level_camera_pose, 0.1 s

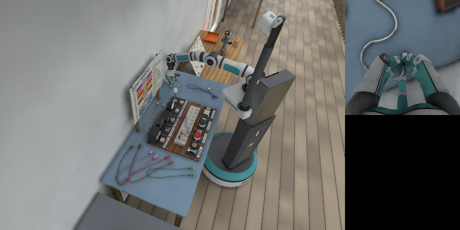R 41 1355 1581, 3 98 -20, -99 6 12, 15, tips 0 -15 146, 14 -4 147, 9 12 146, -9 12 146, -15 -5 146. Base. Camera 2196, 3 76 65, 100 -4 0
R510839645503598480401506512015t500500500i500500500m500500500r500500500l500500500 B500500500

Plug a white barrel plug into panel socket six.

R511838643503599485401505513015t500499500m500501500l499500500
